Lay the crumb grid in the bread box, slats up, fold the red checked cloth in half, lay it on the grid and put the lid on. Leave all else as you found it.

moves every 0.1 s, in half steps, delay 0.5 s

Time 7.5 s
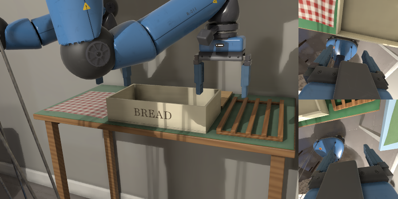C517 R539550414500600500590500457094e472516376 L467555475500600500590500457094e398508436

hold
B502500500
B507500500
B513501499
B519502499
B525502499
B530502499
B533502499
B534502499
B535502499
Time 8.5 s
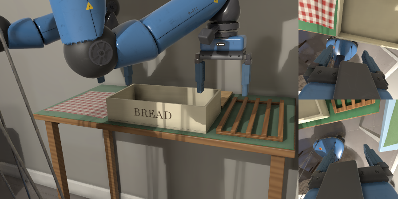C517 R540550416500600501590500457094e473516379 L468555478500600500590500457094e399508439

B534503499
B532502499
B529502499
B526502499
B520502499
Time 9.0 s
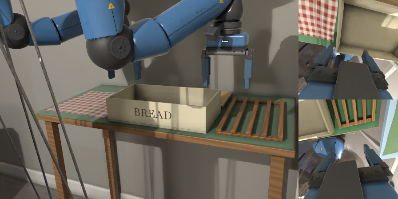C517 R547550433500600500590500456094e479516394 L475555495500600500590500457094e406508454

B514501499
B507500500
hold
hold
hold
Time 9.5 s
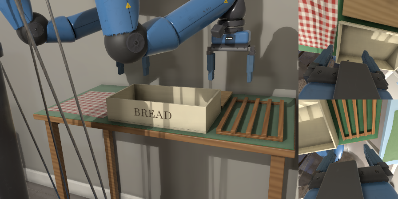C517 R553550448500600500590500456094e485516410 L482555510500600500590500456094e412508470

hold
hold
R519508518500500500490 L493500503502510499500
R538516536500498500474 L484498503503522497496
R554520548 L477496503505530496500
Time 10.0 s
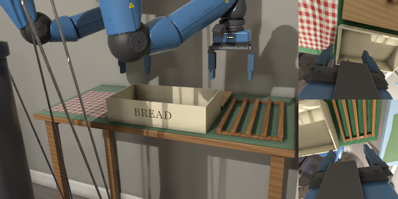C517 R554550450500600501590500456094e487516414 L483555512500600500590500456094e414508474

R562524556500498500461 L475496507505534496494
R565526558 L475498507505536496500
R565528558500498500477 L474498505506536495500
R562538556 L474496505506536495500
R552550549501498497496 L474496505506536495496
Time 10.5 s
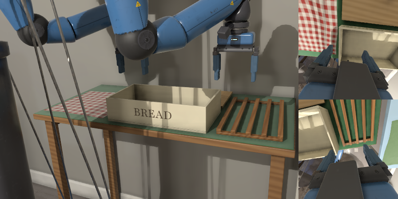C517 R560553455500600500590500457084e491515416 L481555512502600501584499446094e412509473

R537566534 L474498505505536496500
R522576519 L474498505505536496500
R510566507 L474496505506534495500
R503546501 L473496503506534495496
R500526500 L474496505505536496500
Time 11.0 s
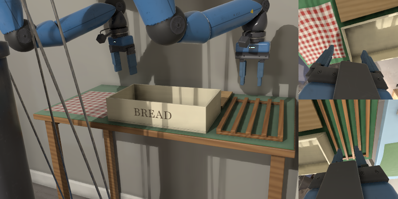C517 R577562471499600500591501458035e508509428 L473554514508600506561500421084e403512470

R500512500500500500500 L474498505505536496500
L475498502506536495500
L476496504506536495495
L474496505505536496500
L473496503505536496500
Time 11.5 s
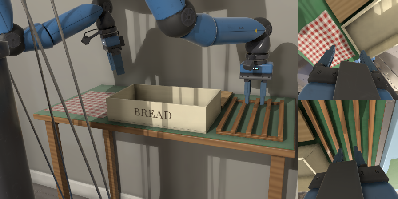C517 R581579475500600500591500459035e515505432 L466553515515599507530502405080e395515466

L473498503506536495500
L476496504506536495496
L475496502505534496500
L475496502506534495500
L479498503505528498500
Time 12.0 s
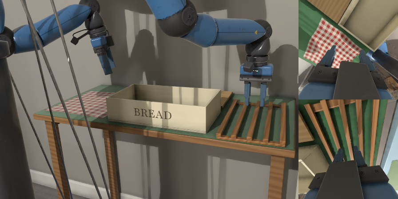C517 R581580475500600500591500459035e515505433 L459552516522597506495507400075e389516462

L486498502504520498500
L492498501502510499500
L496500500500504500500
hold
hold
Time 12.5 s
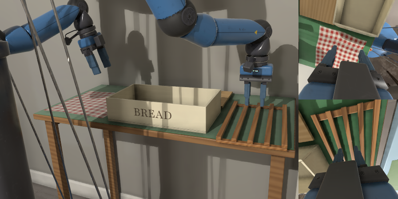C517 R581580475500600500591500459035e515505433 L452552517528596503463513408071e384516459

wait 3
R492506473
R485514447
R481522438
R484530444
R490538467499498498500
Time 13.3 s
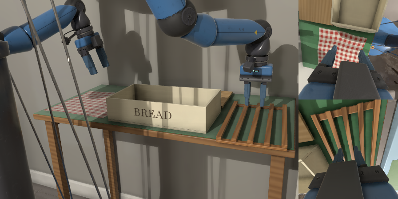C517 R581580475500600500591500459035e515505433 L450551517528596502457514411071e383516458

R498540490
R500526500500500500500
hold
hold
R500498500500500500464
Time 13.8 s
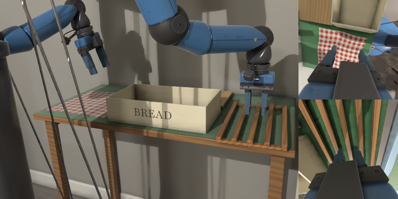C517 R578585463500600500591500459035e509509426 L450551517528596502457514411071e383516458

hold
R500498500
hold
hold
hold
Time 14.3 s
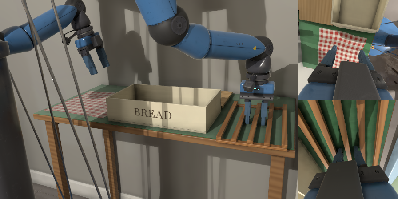C517 R578590462500600500591500459035e510509426 L450552517528596502457514411071e383516458

hold
hold
R500470500
R500436500
R500412500
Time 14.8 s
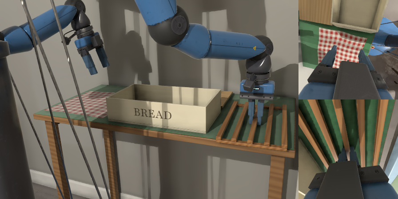C517 R578590462500600500591500459013e510509426 L450551517528596502457514411071e383516458

R496400500500498500500
R487406506500492500500
R474424511500484500500
R459458516498474501500
R448486521499468503500
R443498523501464502500
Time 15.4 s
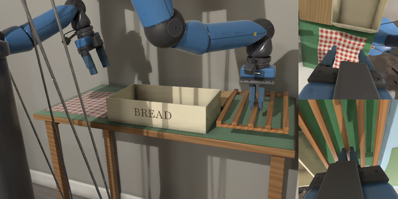C517 R578575462500600500591500459013e507510424 L450552517528596502457514411071e383516458

R443498523500464500500
R443500523500464500500
R443500523500464500500
R443498523500464500500
R443498523501464502500
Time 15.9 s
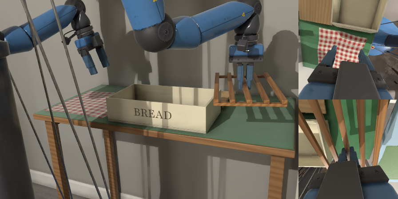C517 R567562466500600500598500481013e501512423 L450552517528596502457514411071e383516458

R444500523501466502500
R444500523500466500500
R443498523500464500500
R443498523500464500500
R443498523501464502500
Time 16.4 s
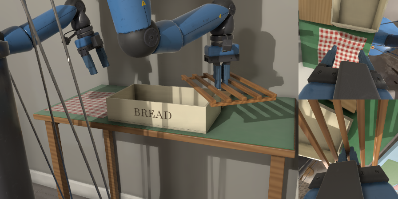C517 R551562472501600500599499516013e492514420 L450551517528596502457514411071e383516458

R444498523501464502500
R444498523500464500500
R443500523500466500500
R443500523501466502500
R444498523501464502500
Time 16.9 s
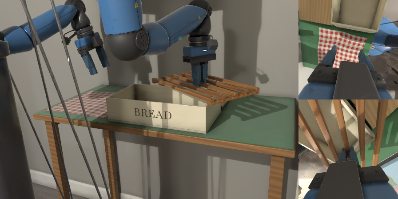C517 R535562478501600500587500549013e485515417 L450551517528596502457514411071e383516458

R444498523500464500500
R446500522500466500500
R457510517501474502500
R474516510501484502500
R487512506500492500500
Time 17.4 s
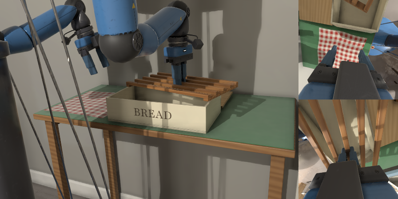C517 R519562485500600500565500576013e482516415 L450551517528596502457514411071e383516458

R495504502
R498500501
hold
hold
hold
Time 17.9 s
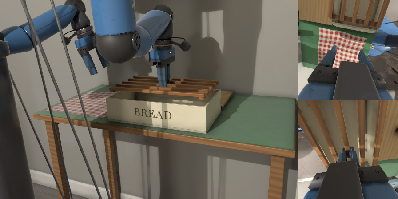C517 R508565489500600500544500590013e480516414 L450552517528596502457514411071e383516458

hold
R500512500500498500500
R500524500
R500528500
R500530500
R500540500
R500552500
R500556500
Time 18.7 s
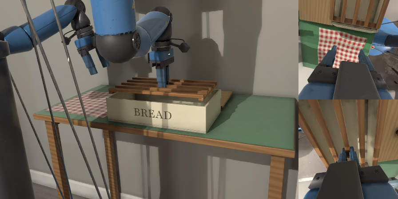C517 R508566489500600500544500590013e480516414 L450551517528596502457514411071e383516458

R500554500
R499544498
R499530498
R500514500
hold
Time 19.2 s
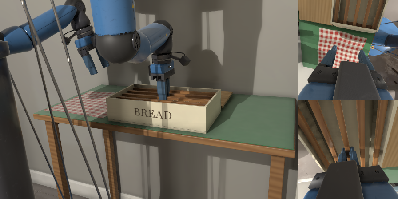C517 R508578489500600500543500590013e480516414 L450551517528596502457514411071e383516458

R500498500500500500500
hold
R500500500500500500521
hold
hold
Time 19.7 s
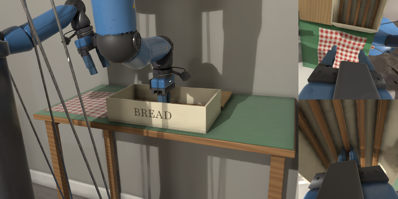C517 R508588489500600500543500590013e481516415 L450551517528596502457514411071e383516458

hold
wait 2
R499494498 L497500503
R499468498 L481506522500502504500
R500440500 L460512544500502509500
R500416500 L444516560500502511500
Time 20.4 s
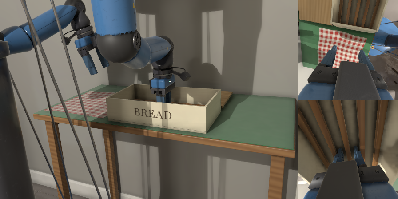C517 R508588489500600500543500590034e481516415 L450551517528596502457514411071e383516458

R495406504500500500505 L435520571500502515500
R476420524 L430522575501502517500
R452444545498502501512 L431522577500502515500
R435472560498504501500 L431522577500502515500
R425492568500504500516 L431522577501504517500
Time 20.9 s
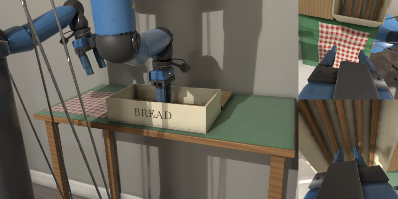C517 R508579489500600500543500590034e480516414 L444553524524597501455512411071e384516460

R423498572501504502500 L432530574501504517500
R423498572501504502507 L438542567500502515500
R423498572500504500500 L456564548500500511500
R424500569500504500507 L474580529502500505500
R424504569501504502500 L487572515
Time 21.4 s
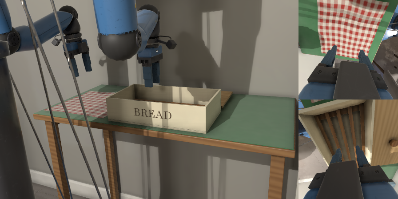C517 R496563499501600500545500589053e481515420 L425560544510599500452505412071e388515470

R428516565 L497554503
R451548546501502502500 L502532499501500502500
R476576524 L502512499
R492574508 L502502499
R500556500
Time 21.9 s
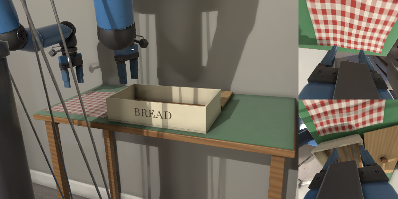C517 R474564519501600500549500587068e478512437 L412576558501600499450500413071e389512481

R502532499
R500514500 L499500498
hold
R500502500
hold
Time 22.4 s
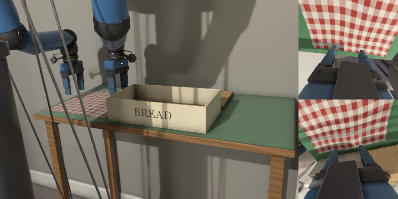C517 R464579527500600499550501587068e474507449 L412582558500600500450500413071e389512482

hold
hold
hold
hold
R499498498
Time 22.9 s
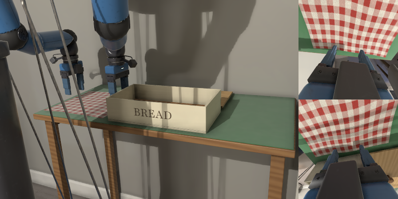C517 R464582527500600500550500587068e474506450 L412582558500600500450500413071e389512482

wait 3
R497518499502496499500 L494510487500496500500
R495534498502492499500 L490524474500490500500
R495534498500492500500 L493532479
R496526500 L497532493
R497522499 L499528498
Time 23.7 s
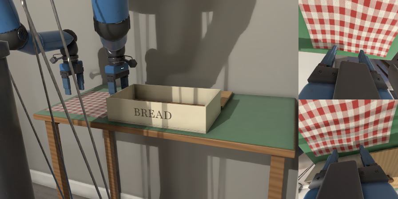C517 R464582527500600500550500587068e474506450 L412582558500600500450500413071e389512482

R500518500500500500490 L501520502500500500487
R501510502 L501512502
R502508504502500499490 L502508504500500500490
R502508505 L502508505
R505508506502500499490 L502508505500500500490
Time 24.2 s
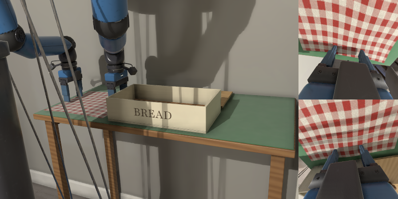C517 R463590527500600500546500589068e473505451 L410589554500600500454500411071e388513479

R505508506502500499490 L502508505500500500490
R506508508502500499490 L502508505499500498490
R507508510502500499490 L503508507499500498490
R507508510 L503508507500500500490
R506508508502500499490 L503508507500500500490
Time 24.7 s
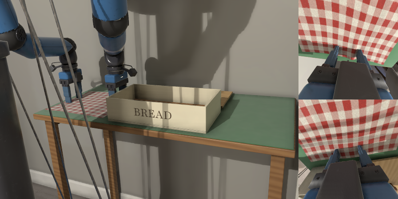C517 R463590527500600500546500589059e473504453 L411590554500600500454500411058e389512480

R506508508502500499490 L503508507500500500490
R505508506500500500490 L504508509500500500490
R505508506502500499490 L502508504500500500490
R503508503502500499490 L501508502499500498490
R502508504502500499490 L501508502499500498490
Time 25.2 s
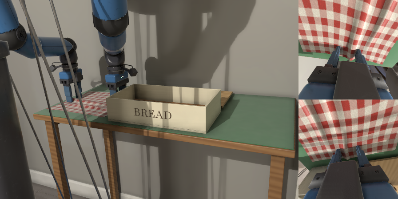C517 R464590528500600500546500589043e473504454 L411590555500600500455500411050e389512481

R502508504500500500490 L501508502500500500490
R503508503500500500490 L501508502500502500490
R503508501500500500493 L501508502500502500490
R502508499500500500494 L501508502500500500490
L500508500499500498490
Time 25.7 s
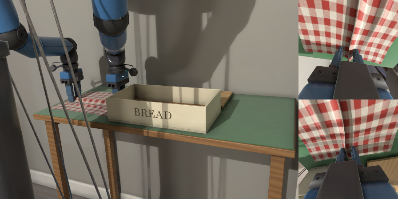C517 R464590528500600500546500589021e473504455 L411590556500600500455500411030e389512482

L500508500499500498490
L500508500500500500490
L500508500500500500492
L500508500500500500494
L500508500498500501494
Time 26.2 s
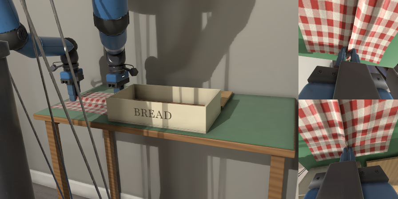C517 R464590529500600500545500589004e473503455 L412590556500600501454500411020e389512482

L500508500498500501494
hold
hold
L500508500499500498500
L498508501
hold
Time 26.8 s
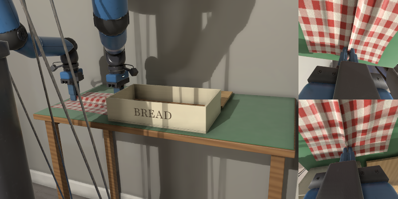C517 R464590529500600501545500589004e473503455 L412590556500600500455500411011e389512482

hold
hold
hold
hold
hold
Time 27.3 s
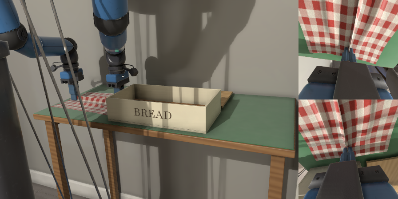C517 R464590529500600501545500589004e473503455 L412590556500600500455500411003e389512482

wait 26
R501500497 L498500501
R501490497 L498490501
R502478499501500497500 L500478500502500499500
R502468499503500497500 L500466500
R501448497505500498500 L499448498505500498500
R499428498509500496500 L499428498511500495500
R499418498512500492500 L499418498513500494500
R499414498514500492500 L500414500512500492500
R500412500516500491500 L500410500516500491500
R501410502517500490500 L497408499520500491500
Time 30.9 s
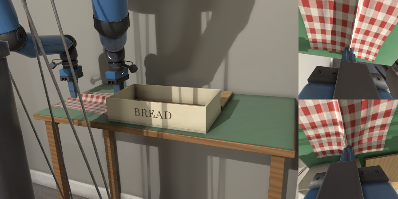C517 R464586529501600501545498589003e473505452 L412586556501600501455501411003e389513480

R500406500521498488500 L497406497521498488500
R502404499523498488500 L500406496521498488500
R509406496523498488500 L508408492521498488500
R521414488521498488500 L521414488521498488500
R550444475514500492500 L548442474515500493500
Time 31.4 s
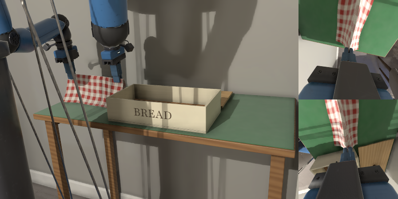C517 R464564529507599514545485588003e473510442 L412563556507599514455515412003e386515471

R576474464 L575472462507500497500
R588492456502500499500 L588492456
R592500455 L590500456
R589502454 L589502454
R587502455 L587502455
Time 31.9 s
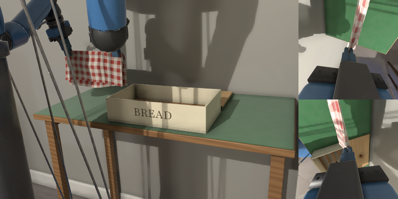C517 R466538527516593534540462583003e473512434 L413538554517593534459538417003e384516464

R585502455 L587502455
R588502456 L587502455
R588502456 L590502456
R587502455 L590504456
R589502454 L590502456
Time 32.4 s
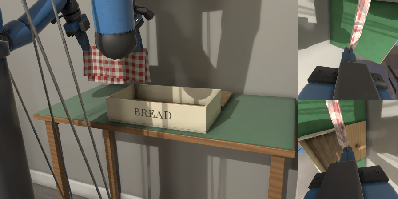C517 R490535516517591537540459582003e479515422 L437535543518591537460541418003e385516462

R589500454 L589502454
R588500456 L587502455
R584500458 L585502455
R570500465 L570500465
R550502474 L550500475
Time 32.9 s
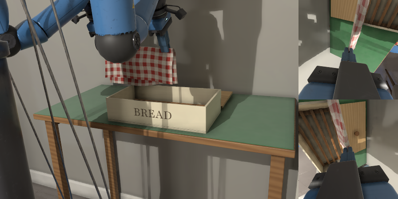C517 R514535505517591537540459582003e480516414 L461535531518591537460541418003e393515465

R527500486 L528500485
R510498493 L513500494
R504498498
L500500500
R500500500499500498500
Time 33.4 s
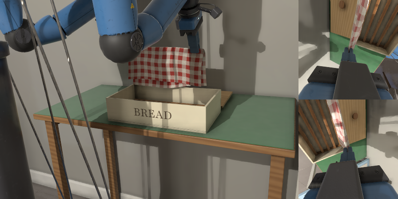C517 R538536493517591537540459582003e483516414 L484536519518591537460541418003e406512467

hold
hold
hold
hold
hold
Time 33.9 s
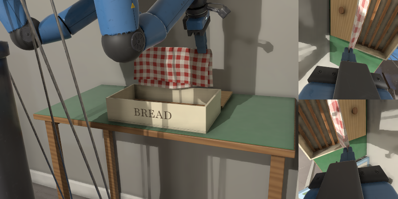C517 R541536491518591537540459582003e483516415 L488536517518591537460541418003e409511467

hold
hold
hold
R504528505496500502500 L502526505496500502500
R508556512491500504500 L508556512491500504500
R508568518490500507500 L507570516490500507500
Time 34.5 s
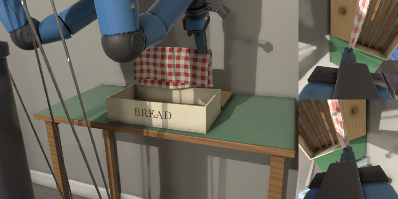C517 R541536491518591537540459582003e483516415 L488536517518591537460541418003e409511467

R507572516490500507500 L507572516490500507500
R502570499489500505500 L500568500491500504500
R491560480493500503500 L491562480493500503500
R481550462496500502500 L481552462495500502500
R474544452 L474542452
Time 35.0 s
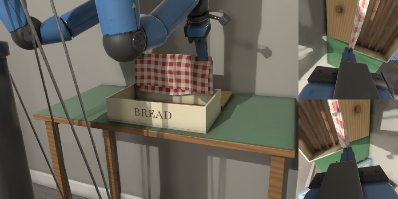C517 R542544493516593533540463584003e484516416 L489544519516593533459536416003e409511468

R473540449497500499500 L473540449498500501500
R475540450496500502500 L474540450496500502500
R477540453495500502500 L477540453495500502500
R478540455495500502500 L478540455495500502500
R478538455495500502500 L478538455495500502500
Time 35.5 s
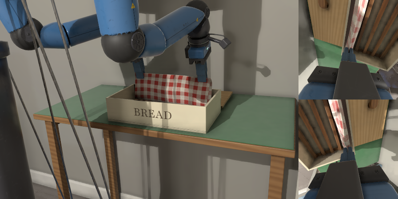C517 R541561489512596526542471586003e483516414 L487561515512596526458529414003e408511468

R475536454495500502500 L475536454495500502500
R479534457495500502500 L476534456495500502500
R482530464495500502500 L482528464495500502500
R488518479 L488518479
hold
